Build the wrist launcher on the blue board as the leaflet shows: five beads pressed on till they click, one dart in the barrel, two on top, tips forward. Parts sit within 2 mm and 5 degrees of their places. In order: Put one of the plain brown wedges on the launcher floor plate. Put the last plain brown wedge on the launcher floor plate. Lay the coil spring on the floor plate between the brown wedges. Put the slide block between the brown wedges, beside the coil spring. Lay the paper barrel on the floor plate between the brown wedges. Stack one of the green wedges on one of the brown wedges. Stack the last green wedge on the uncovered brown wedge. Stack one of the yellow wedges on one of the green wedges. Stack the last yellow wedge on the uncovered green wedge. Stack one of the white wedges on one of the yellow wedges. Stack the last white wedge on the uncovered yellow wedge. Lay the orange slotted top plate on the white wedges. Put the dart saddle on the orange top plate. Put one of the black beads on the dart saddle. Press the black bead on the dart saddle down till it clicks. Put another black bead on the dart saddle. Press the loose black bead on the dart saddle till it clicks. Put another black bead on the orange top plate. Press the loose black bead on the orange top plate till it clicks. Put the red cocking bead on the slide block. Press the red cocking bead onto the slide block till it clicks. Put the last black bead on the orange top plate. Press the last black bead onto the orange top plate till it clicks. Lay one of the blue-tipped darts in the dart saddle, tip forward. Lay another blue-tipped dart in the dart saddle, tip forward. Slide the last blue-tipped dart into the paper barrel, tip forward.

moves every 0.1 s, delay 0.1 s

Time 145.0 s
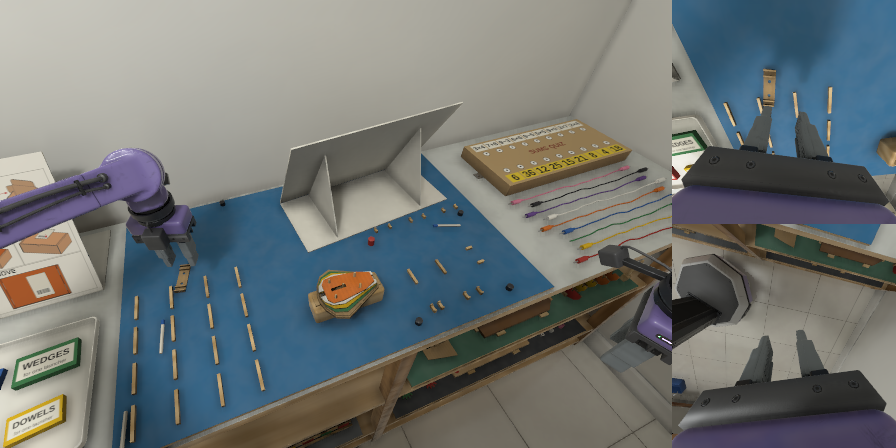C546 R604623302500600500570500571035e633589226 L417637352500600500600500510035e378568278

L491516501
hold
hold
hold
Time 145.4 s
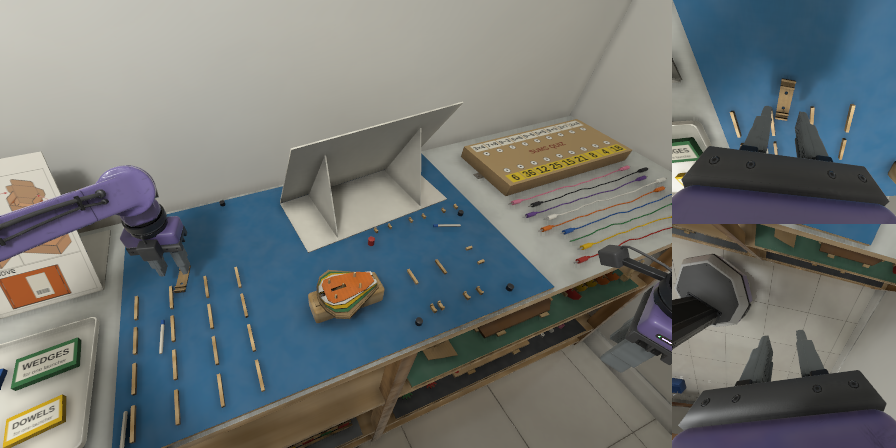C546 R603623302500600500570500571035e633588226 L414643352500600500599500514035e378570278

L500500500
hold
hold
L500508503500499499494
L499516505
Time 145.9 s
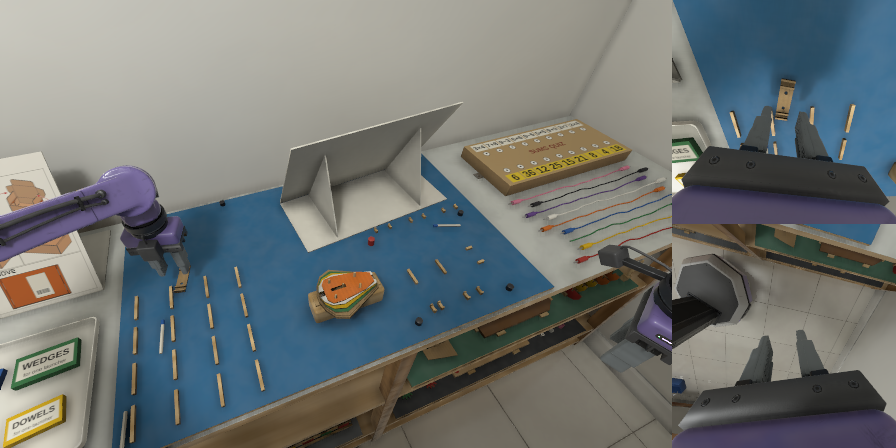C546 R603623302500600500570500571035e633588226 L414643352500600500599500514035e378570278

L499524506
L499525505
L499523503
L499519501
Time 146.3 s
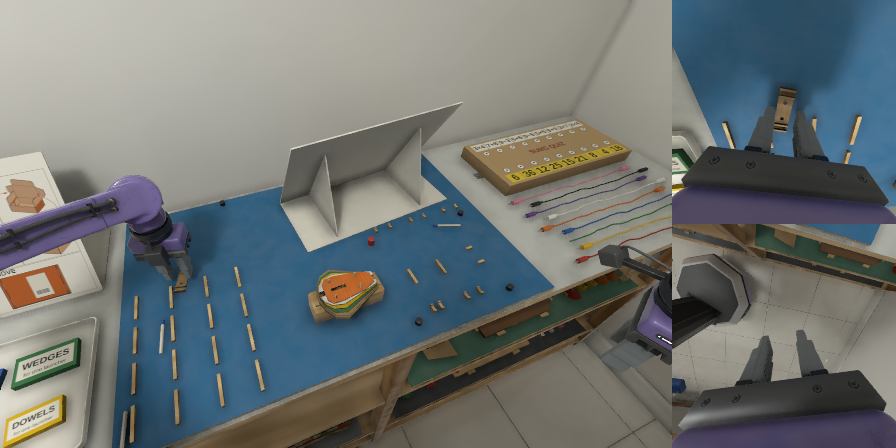C546 R603623302500600500570500571035e633588226 L413652354500600500599500515029e380572281

L500512500500500500500
hold
hold
hold
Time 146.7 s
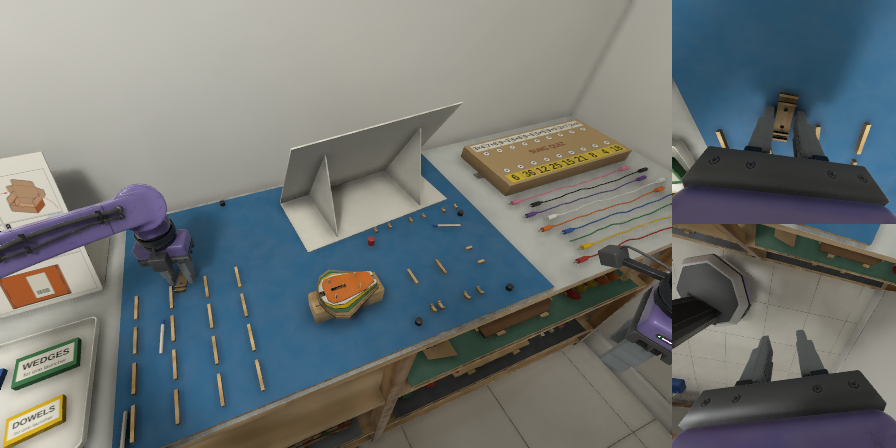C546 R603623302500600500570500571035e633588226 L413654354500600500599500515029e380573282

L500500500500500500482
hold
hold
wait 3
L507484499e498498497
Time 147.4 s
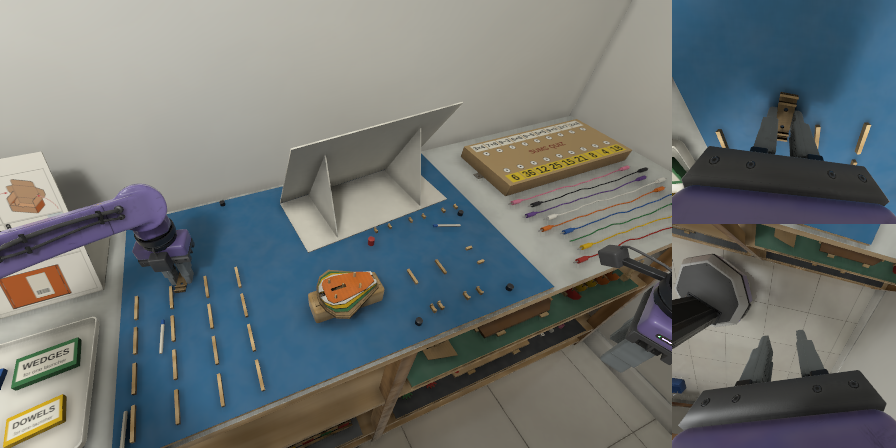C546 R603623302500600500570500571035e633588226 L413654354500600500599500515021e380572282

L515467498500499500500
L526450497500498500500
L534445495500497500500
L544448494500496500500
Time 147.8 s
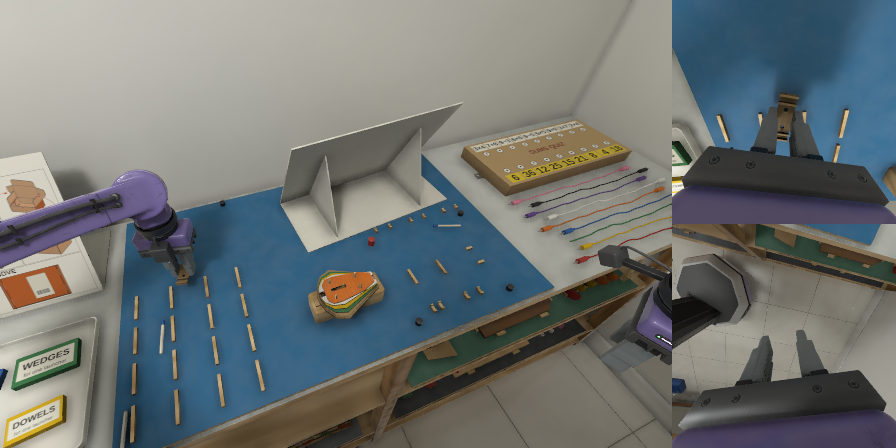C546 R604623302500600500570500571035e633589226 L422639353500600501599499517021e380569281

L552456493499496500500
L560469492499495500500e521483520
L565481491499495500500
L569491490500495500500
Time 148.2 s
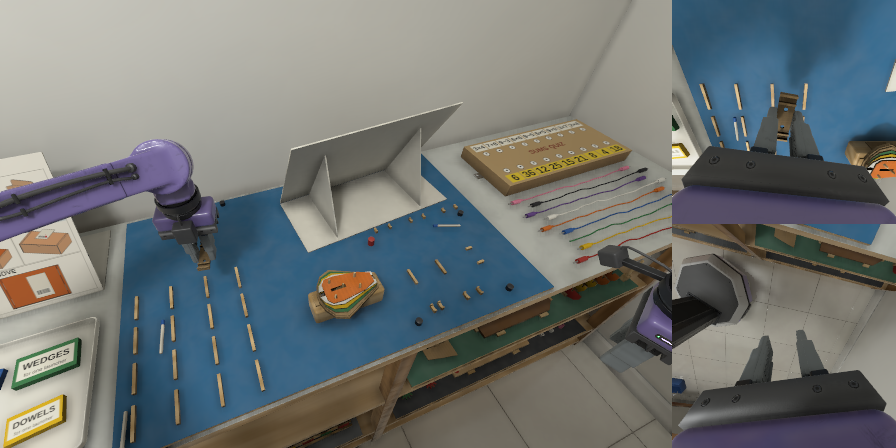C546 R603623302500600500570500571035e633588226 L441629351500600500597500523021e386562287

L570496490500495500500
L570499490500495500500e538488527
L570500490500494499500e540491526
L570500491500494499500e544492525
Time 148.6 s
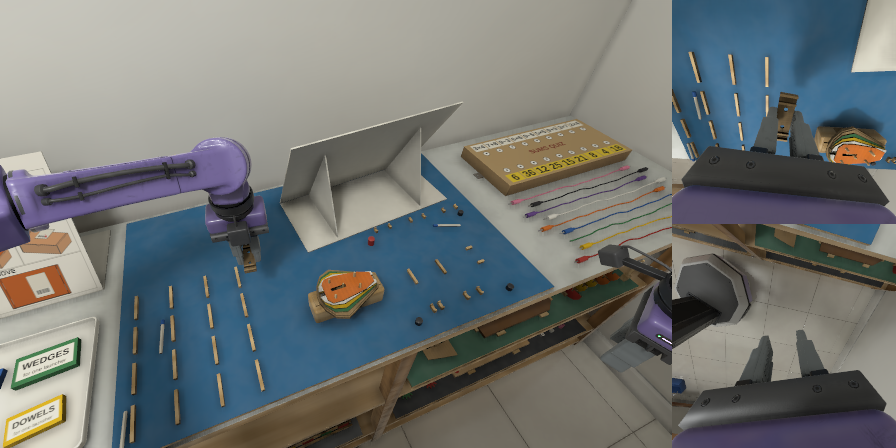C546 R603623302500600500570500571035e633588226 L465628348500600500596500529021e398557296

L571500491500494499500e547492523
L571499491500495499500e550493521
L571500490500495499500e553495519
L570500490501496499500e555497516
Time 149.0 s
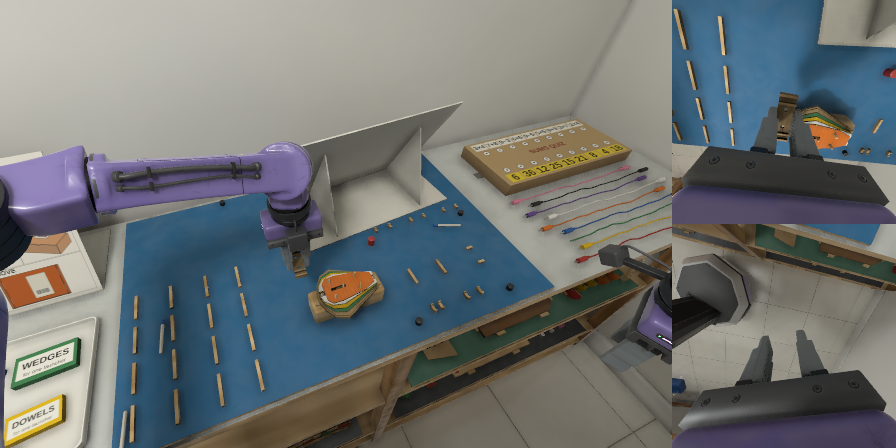C546 R603623302500600500570500571035e633588226 L486628345500600500594500534021e415555304

L568502491501496500500e556498512
L558508492e549503509
L544513494500498499500e538508507
L526513497500499499500
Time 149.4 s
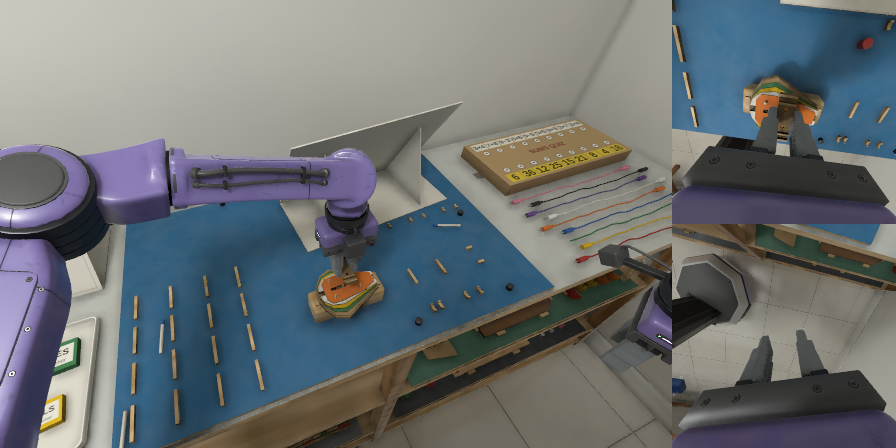C546 R603623302500600500570500571035e633588226 L506630343499600500593501537021e432555308

hold
hold
hold
hold
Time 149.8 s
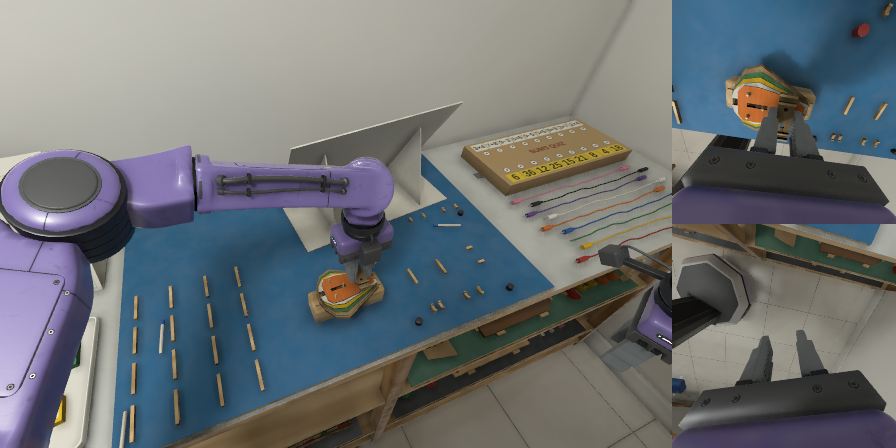C546 R604623302500600500570500571035e633588226 L509632342500600500593500538021e435557308

hold
L500500500
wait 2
L499506499
L499511499
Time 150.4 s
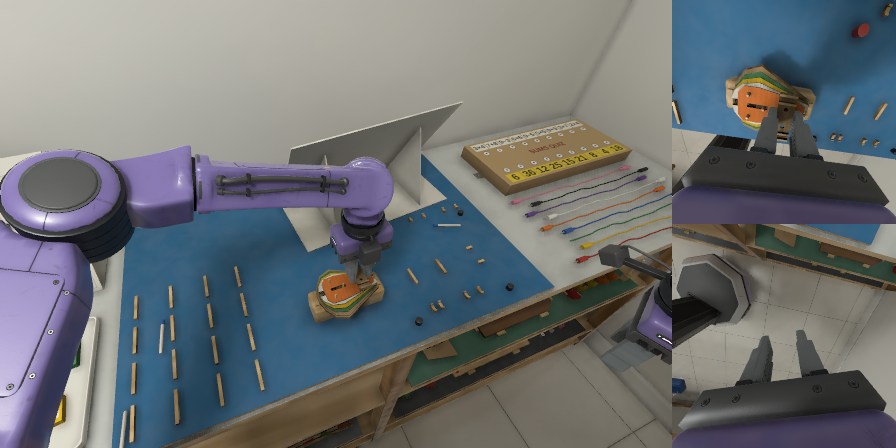C546 R603623302500600500570500571035e633588226 L509632343500600500593500538021e435557308

L499512499
L500507500501500500500
L500502500
hold
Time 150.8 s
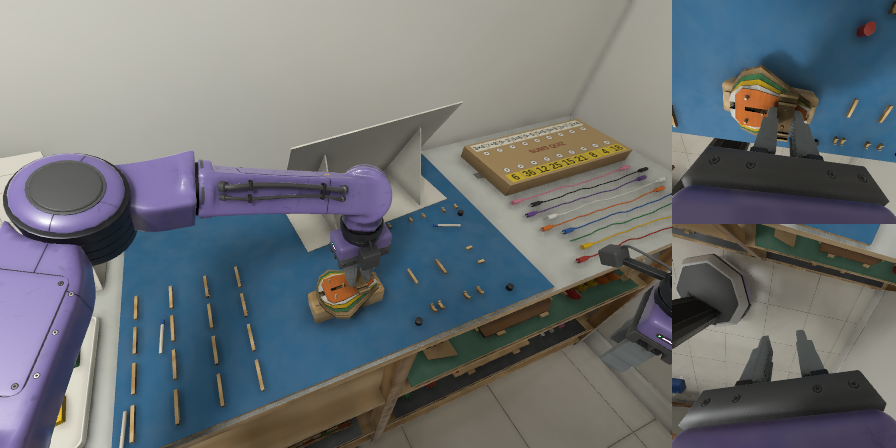C546 R603623302500600500570500571035e633588226 L509635342500600501593500538021e435558308

hold
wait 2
L500504500
L500507499
L500507499
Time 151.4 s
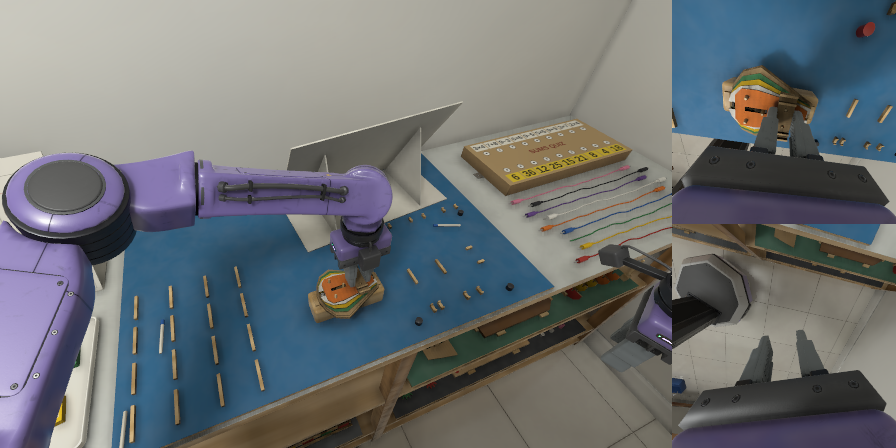C546 R603623302500600500570500571035e633588226 L509636342500600501593499538021e435558308

L500504500500500500510
L500501500500500500507
hold
hold
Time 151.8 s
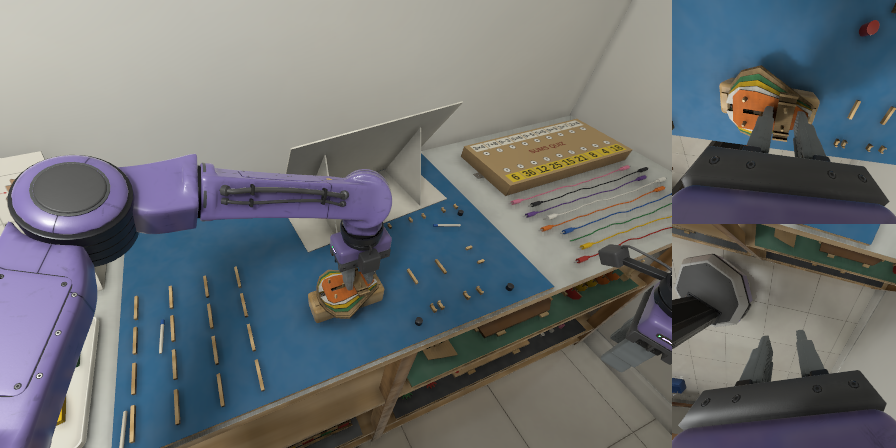C546 R603623302500600500570500571035e633588226 L509637342500600501593500538028e435558309

hold
hold
L500491500
L502483499
L514479493500498500500
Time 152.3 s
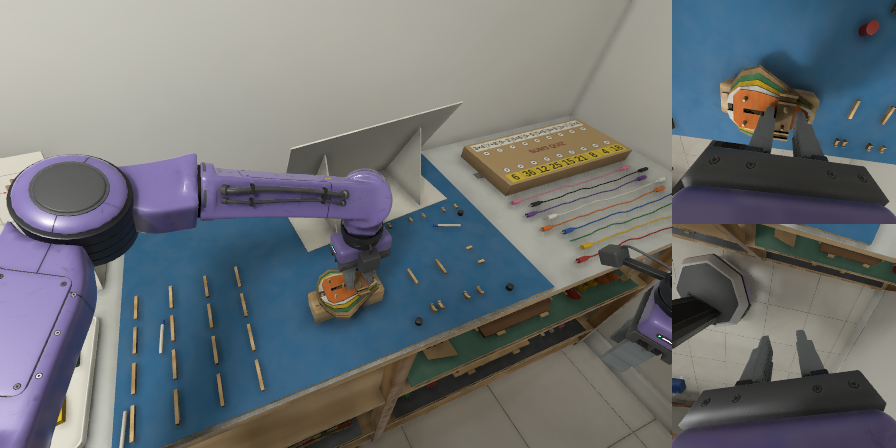C546 R603623302500600500570500571035e633588226 L509635342500600501593499538028e435557308

L530482485500496500500e523493498
L546492478499494500500
L556501474499492500497
L559509472499490500500
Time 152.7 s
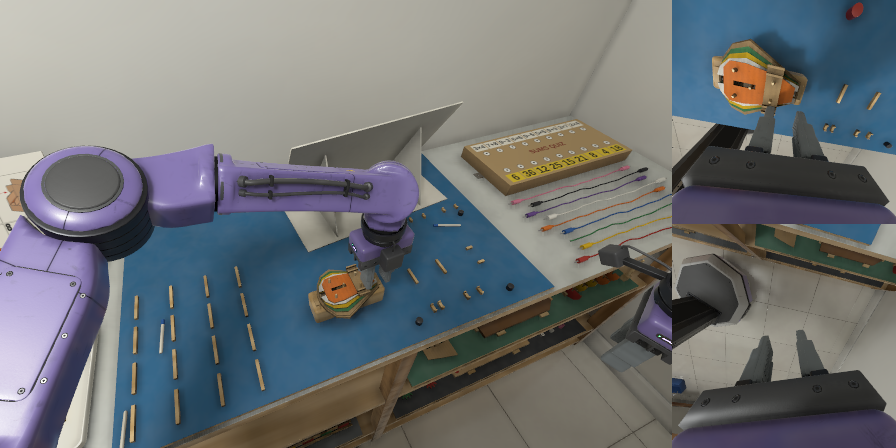C546 R603623302500600500570500571035e633588226 L524631335500600500590500544025e445555307

L558515472500490500500
L549524477500492500500e545517492
L537531482500494499500
L521526490
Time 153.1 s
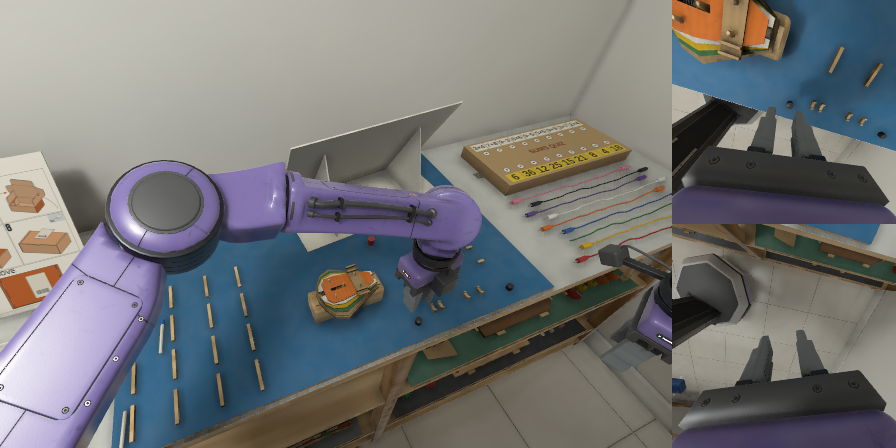C546 R603623302500600500570500571035e633588226 L539638329499600499585501552025e462560305

L509515496
hold
L500501500
hold
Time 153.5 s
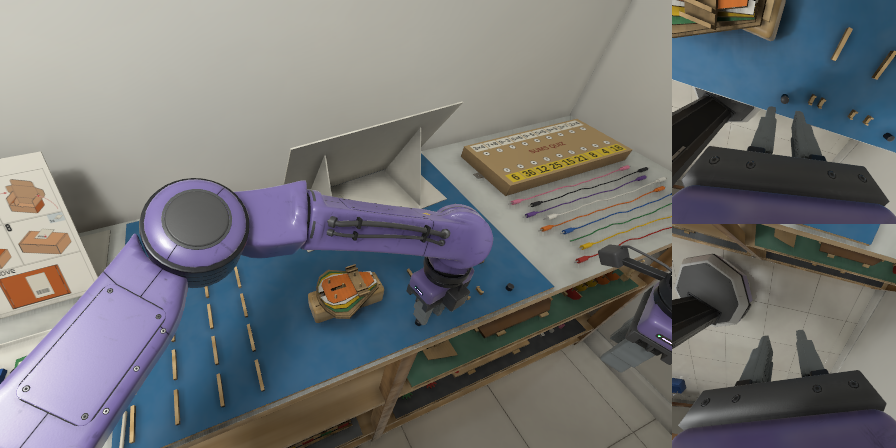C546 R604623302500600500570500571035e633588226 L541642327500600500585500553025e464562305

hold
hold
hold
L497508503501500500496
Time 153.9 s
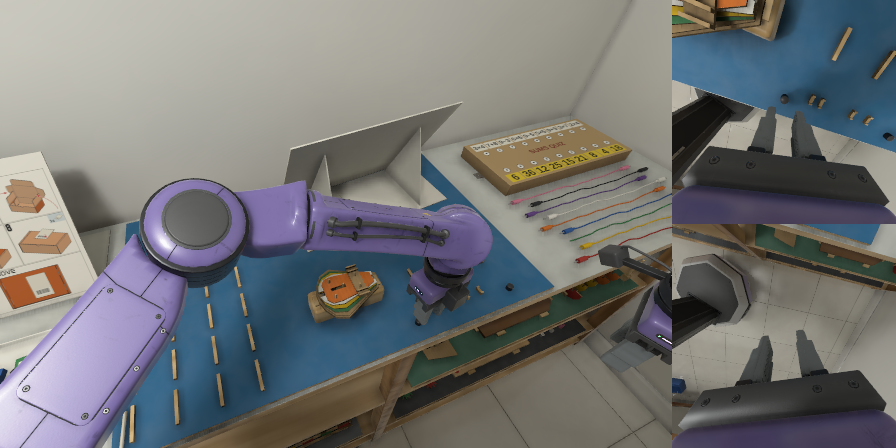C546 R603623302500600500570500571035e633588226 L541642328500600500585500553025e464562305

L496516506
L495523507
L497525506
L498523503
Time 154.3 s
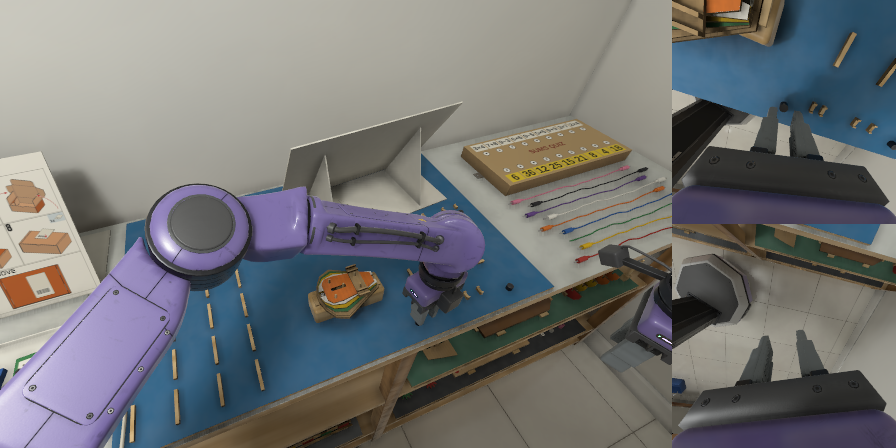C546 R603623302500600500570500571035e633588226 L540648329500600500585500553021e464565305

L499520501
L499512500500500500500
L499506500
hold
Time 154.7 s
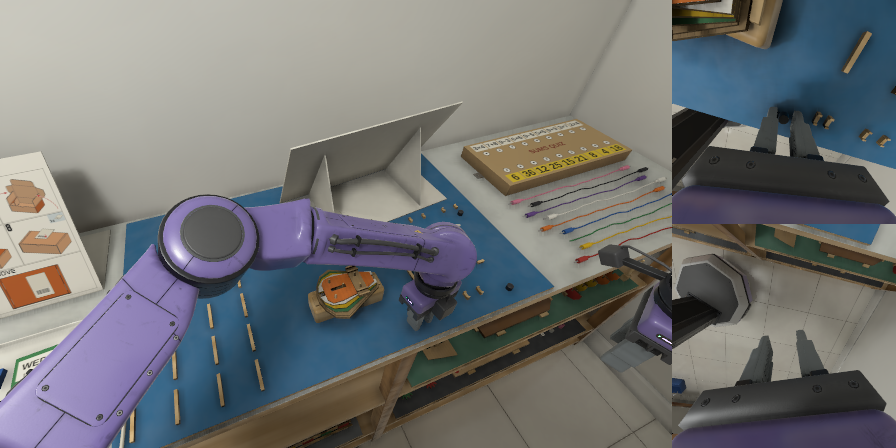C546 R603623302500600500570500571035e633588226 L540653330500600500585500553021e465568305

hold
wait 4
L500500500500500500479
hold
hold
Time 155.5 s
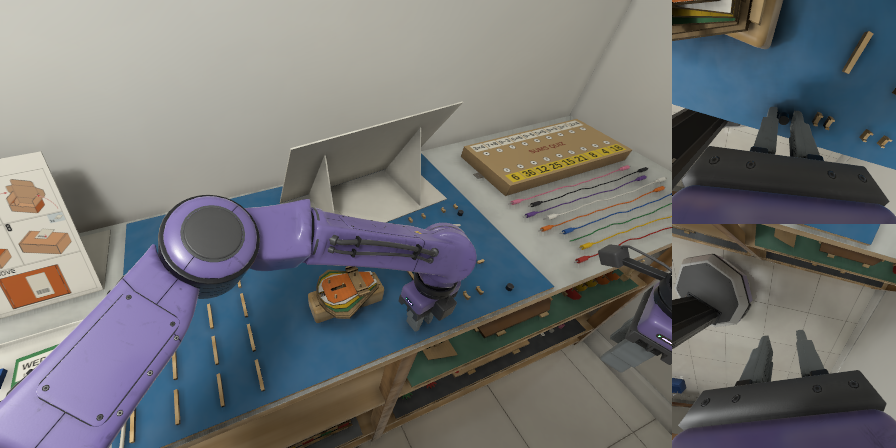C546 R603623302500600500570500571035e633588226 L540653330500600500585500553012e465568305

hold
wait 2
L496484501500497500500
L491467503500493500500e487480502
L483450506500484500500e479468502
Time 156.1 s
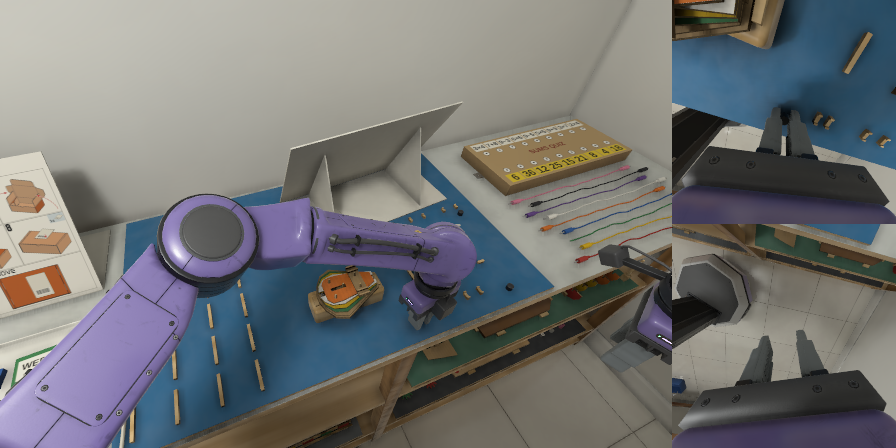C546 R603623302500600500570500571035e633588226 L539649330500600501583499556013e463565305

L477445507499477500500
L468446510499469500500
L460452513499466500500
L450467517499465501500
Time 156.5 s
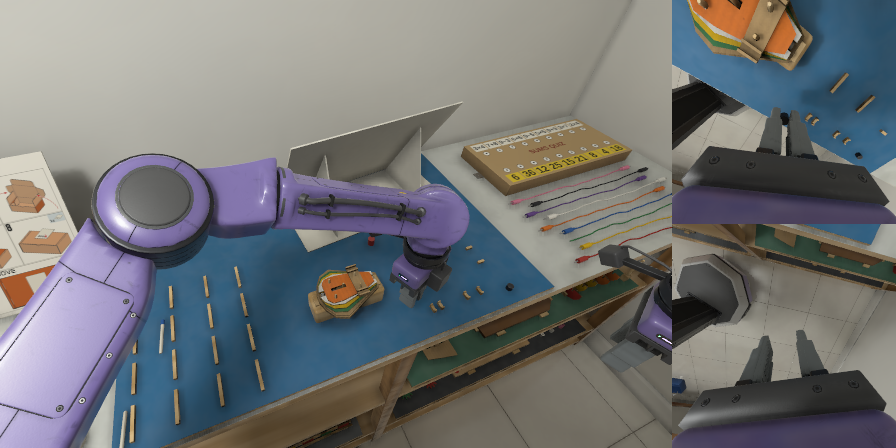C546 R603623302500600500570500571035e633588226 L530632333501600501563499578013e454552305

L444483518499467501500e457477497
L449501517499474501500
L460512513499482500500
L477513508500490500500
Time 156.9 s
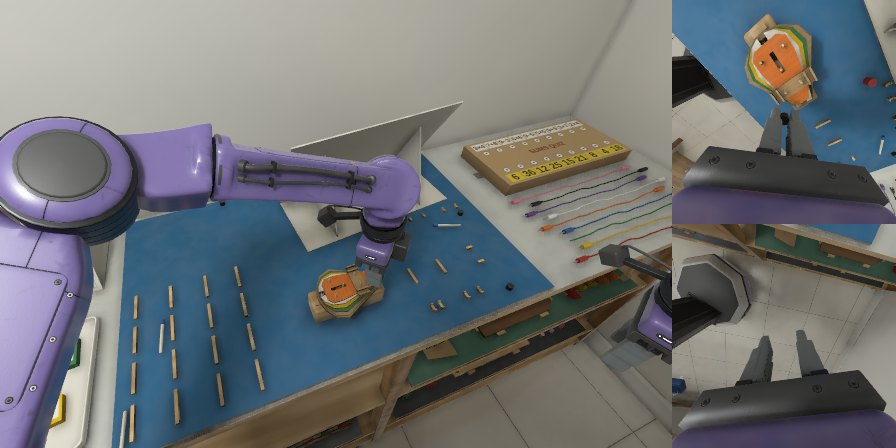C546 R604623302500600500570500571035e633588226 L512629339501600500533500594013e442546304

L489508503
hold
L499500499500500501500
L500500500
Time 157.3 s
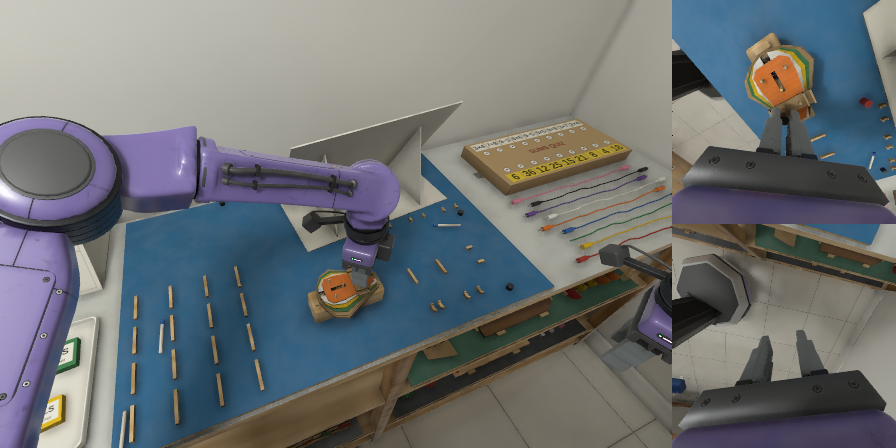C546 R603623302500600500570500571035e633588226 L510631339500600500531500595013e439546304

hold
hold
hold
hold
L499504500
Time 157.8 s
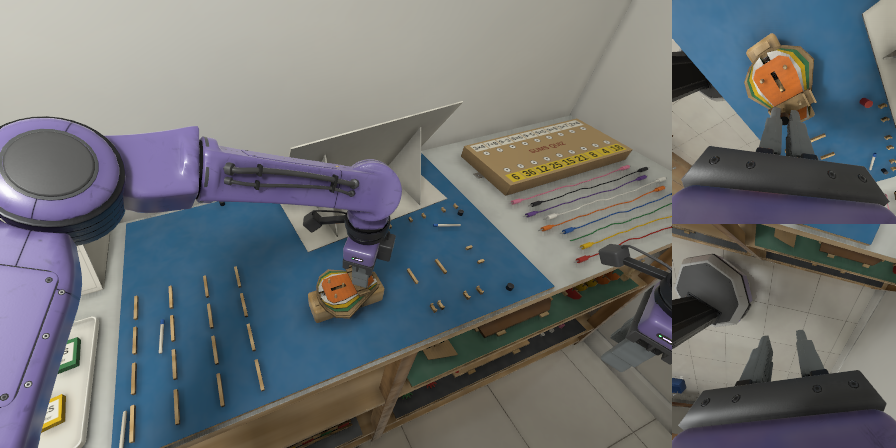C546 R603623302500600500570500571035e633588226 L510631339500600500531500595013e440546304

L499509501500500499500
L499512501
L499511501
L499507500
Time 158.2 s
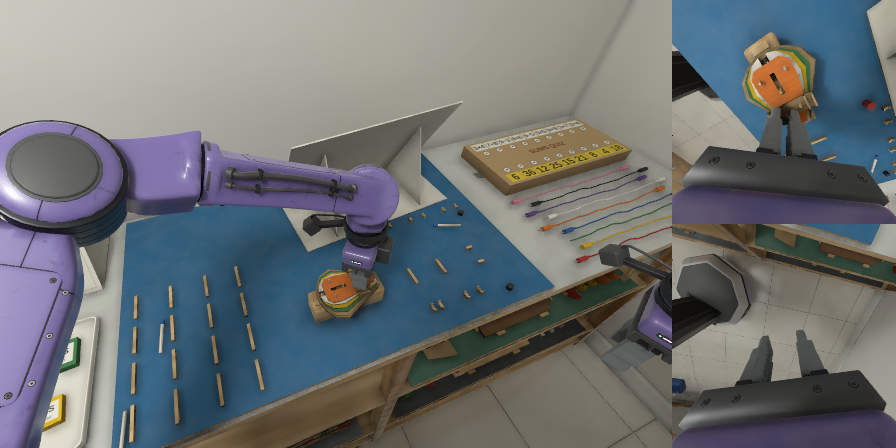C546 R603623302500600500570500571035e633588226 L510634339501600500531500595013e440548305

hold
hold
hold
L500500500500500500510
L500500500500500500505
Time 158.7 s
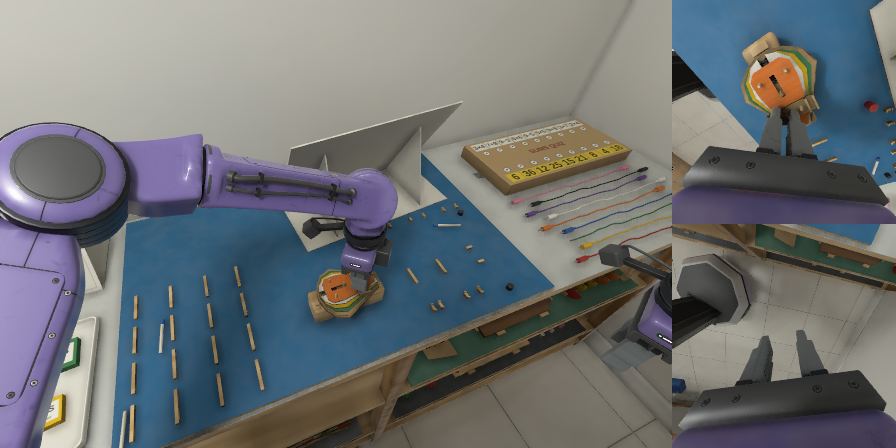C546 R603623302500600500570500571035e633588226 L510635339501600500531500595013e440548305

hold
hold
L500498500
L500492500
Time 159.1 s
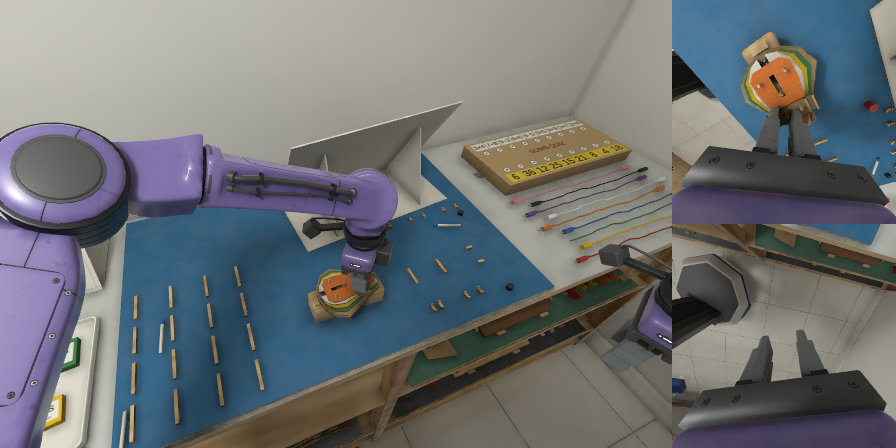C546 R603623302500600500570500571035e633588226 L510635339501600500531500595018e440548305

L500485500
L500485500
hold
hold
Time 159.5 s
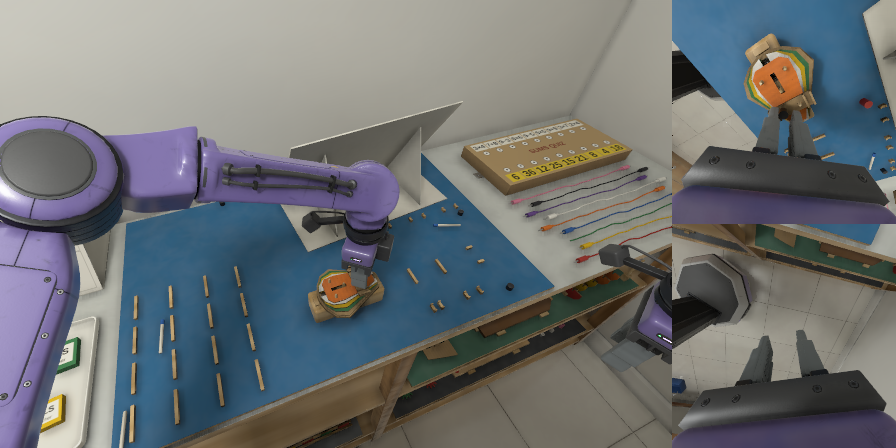C546 R603623302500600500570500571035e633588226 L510630339501600500531500595018e439546304

hold
L499500500500500500482
hold
hold
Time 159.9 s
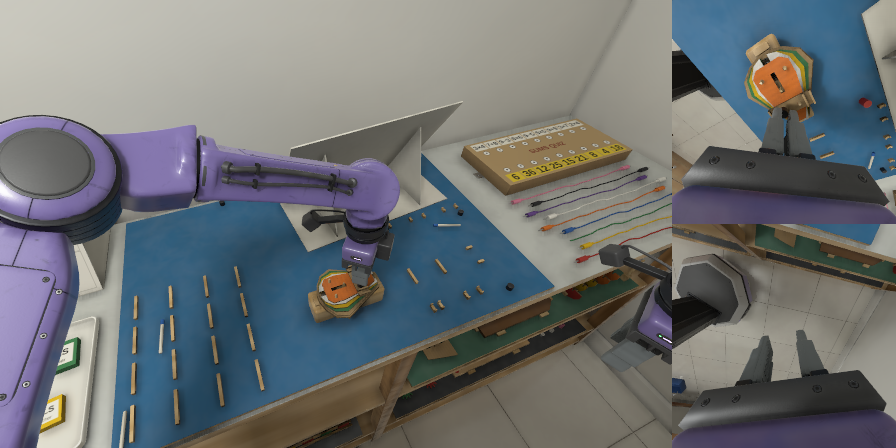C546 R603623302500600500570500571035e633588226 L510630339501600500531500595000e439546304

L500500500
L500501500
L500505500
L500509500
L500513500
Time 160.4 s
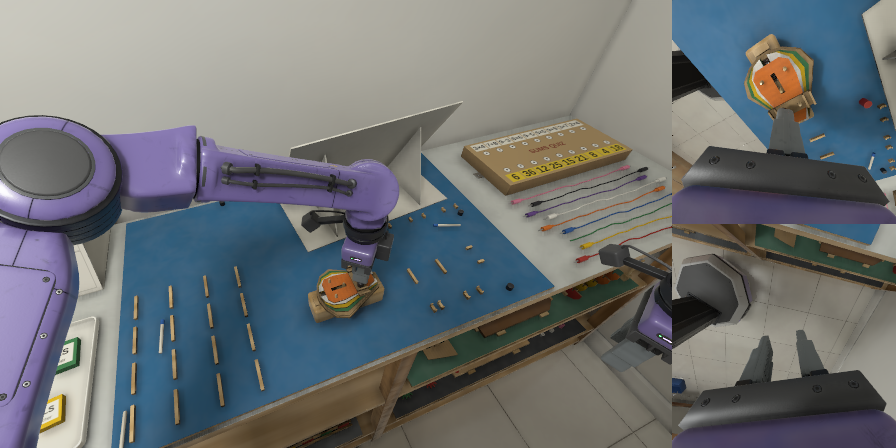C546 R603623302500600500570500571035e633588226 L510632339501600500531500595000e440546304

L500513500e501509504
L500510500
hold
hold
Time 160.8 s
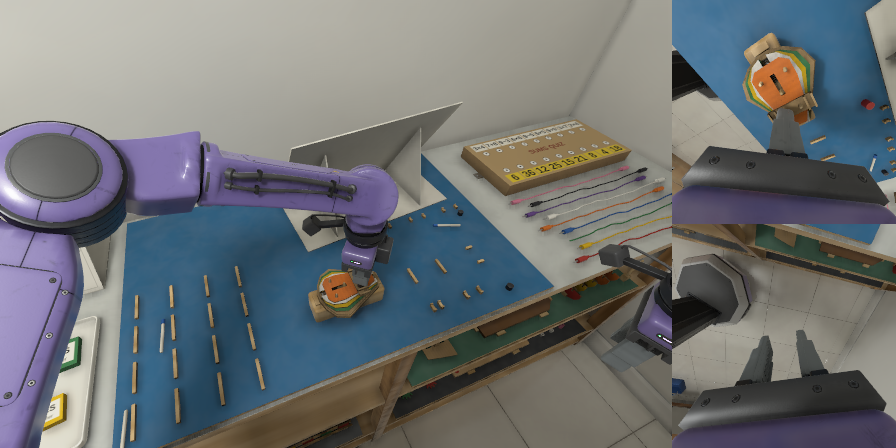C546 R604623302500600500570500571035e633588227 L510633340501600501531499595000e440548306

hold
hold
R497505519500492500490 L500497500
R494509536500483500500 L498483500
R491515554500469500500 L488467498499499500500
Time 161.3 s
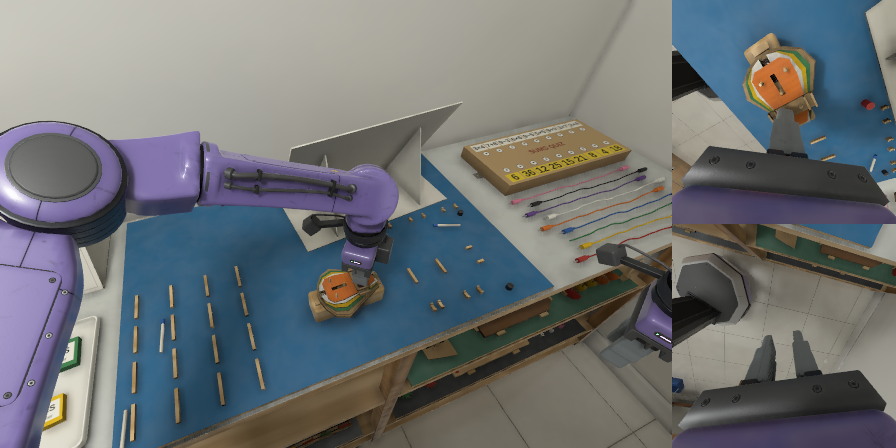C546 R602625309500600500562500578025e634584230 L510630339501600500531499595000e439547305

R490518561500459500500 L473456495499497500540
R489520563500451500500 L455463488499496500540e455475484
R487521564501447500500e477448568 L440476484500494500540e443481481
R486523566501446501500 L432489483500493500513e437488479
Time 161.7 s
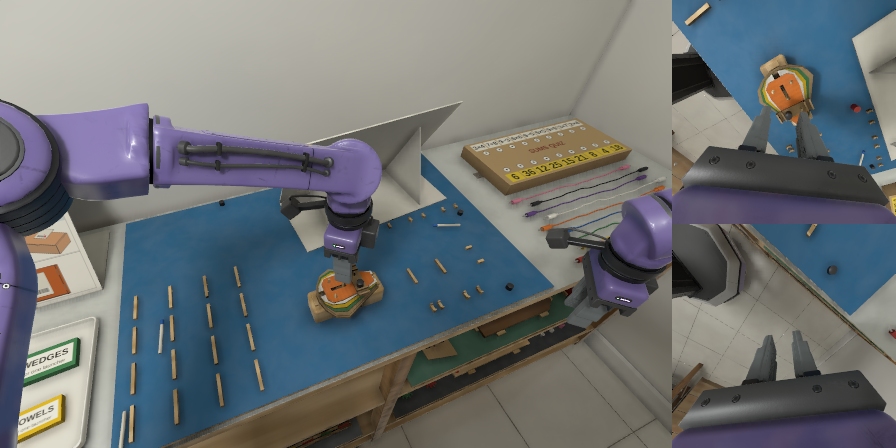C546 R599631327501600499520501598025e630560251 L498620336501600500527499596046e427539300

R486525566501448501500 L429496483500492500500e436492474
R488527561501458501500 L429499483499492501500e438497471
R490527551502469501500 L428500482499491501500e439501467
R493520534502482501500 L428500482499491501500e441505463
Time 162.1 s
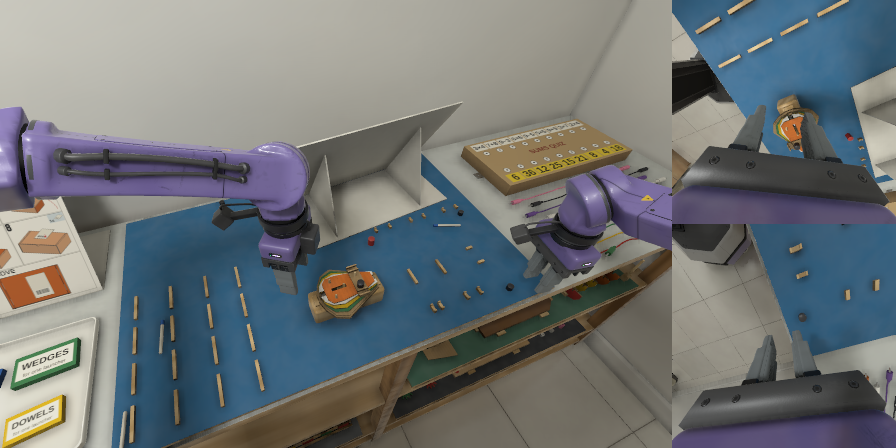C546 R595640348500600499466501594025e619557272 L472619330501600501517499599050e406537290

L428500481499490501500e441510459
L428500481499490501500e442517455
L428500480499490501500e445524452
L428500481499490501500e447533449
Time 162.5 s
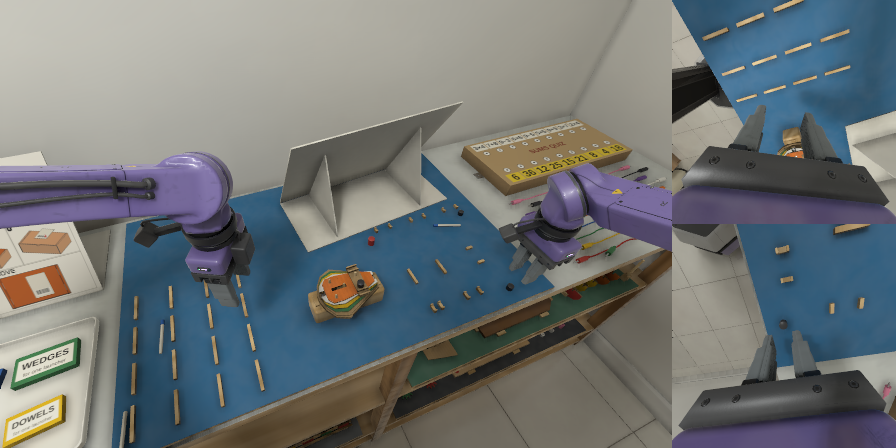C546 R594642351500600500462500592025e617558276 L451619324501600501507499600050e386542275

L428501482499490501500
L429501482499491501500e455558446
L430501482499492501500e461579447
L431501482500493501500e472594451
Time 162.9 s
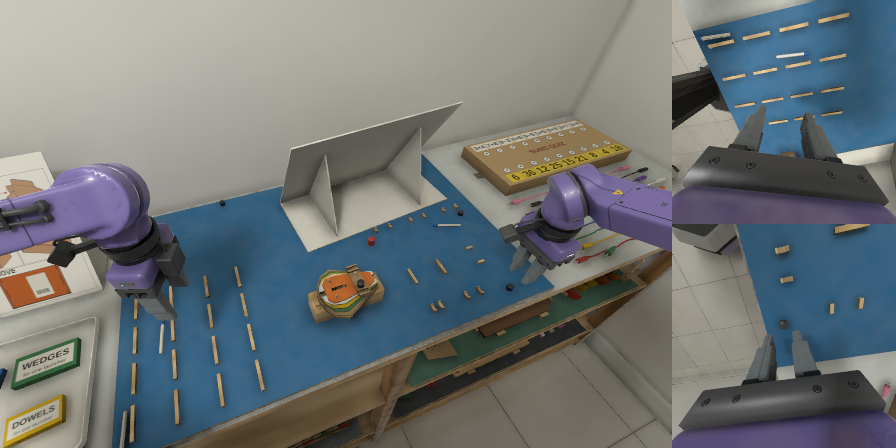C546 R594642351500600500462500593025e617558275 L425619317502600500495500600050e370561256

L431503482500493502500e486589454
L440509485e496572459
L452516488499496502500
L471514493
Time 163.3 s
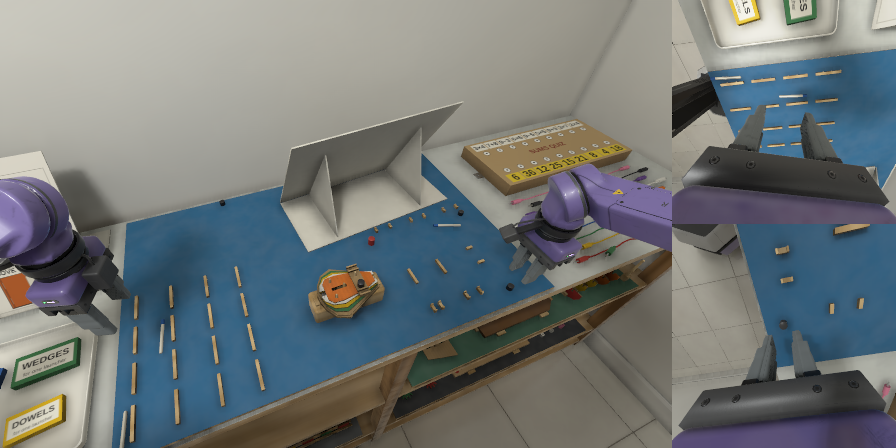C546 R594642351500600500462500593025e617558275 L408621313502600501490499600050e367588242

hold
hold
hold
hold
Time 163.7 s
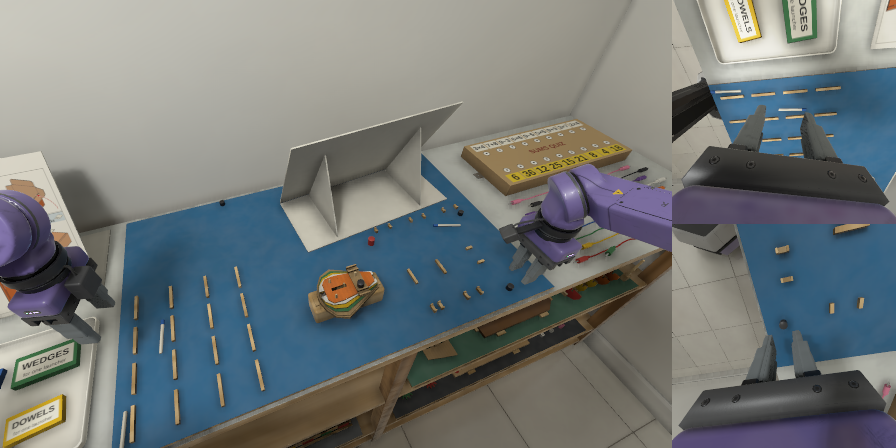C546 R594642351500600500462500593025e617558275 L404623312501600500489500599050e367591239

R497508499500500500496
R495516498
R494524498
R495525499
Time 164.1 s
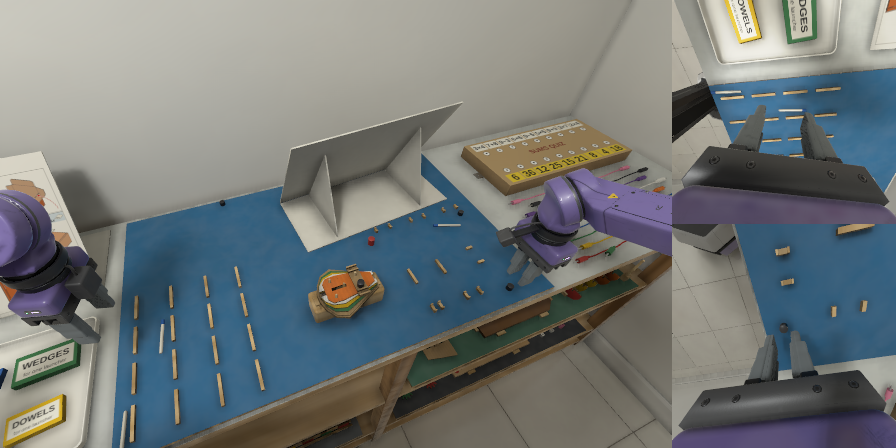C546 R593646350500600500462500593021e617559276 L404623312500600500489500599050e367590240

R497523499
R498519499
R499512500
R500506500
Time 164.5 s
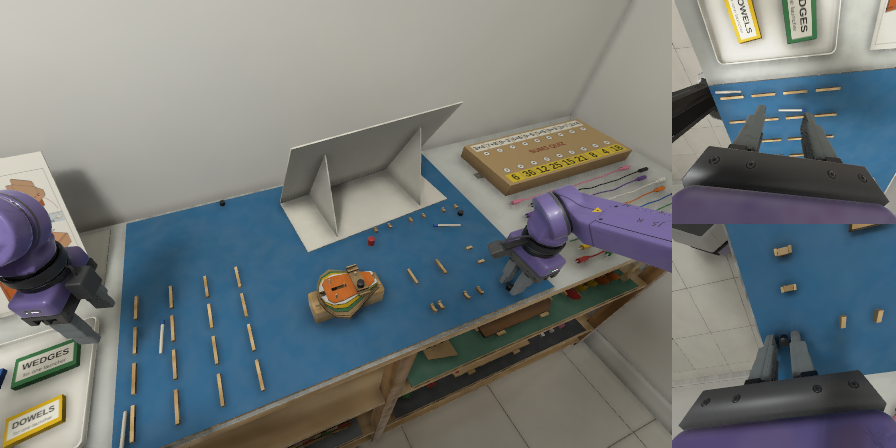C546 R592653350500600500462500593021e616562278 L404623312500600500489500599050e367590240

hold
hold
hold
R500500500500500500479
hold
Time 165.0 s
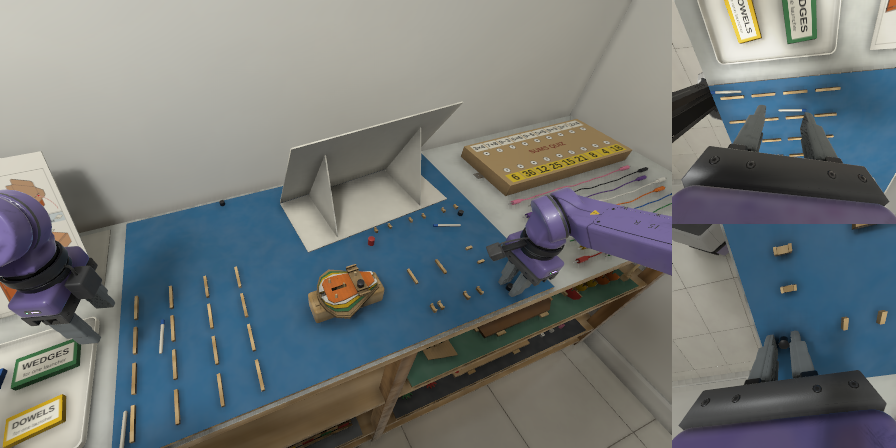C546 R592653350500600500462500593013e616562278 L404623312500600500489500599050e367590240

hold
hold
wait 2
R486490499500504500500
R470480499500508500500
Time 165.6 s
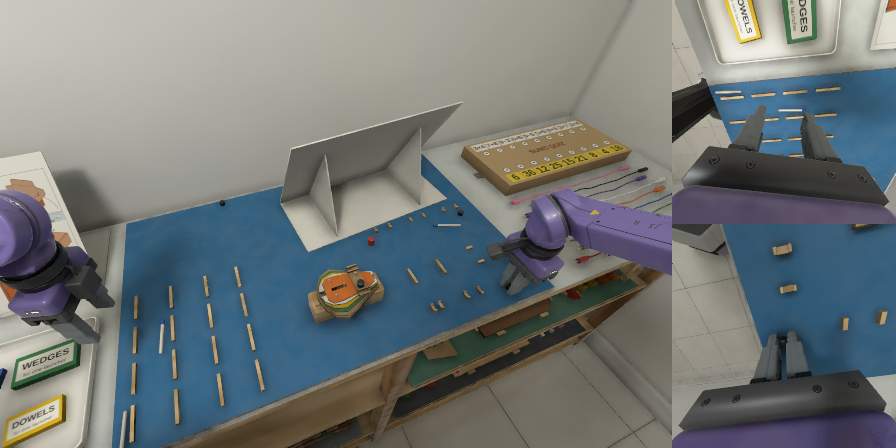C546 R591653350500600500463500593013e616562278 L404623312500600500489500599050e367590240

R451475498500516500500
R440476497500523500500
R433480497500530500500
R431481497500534500500
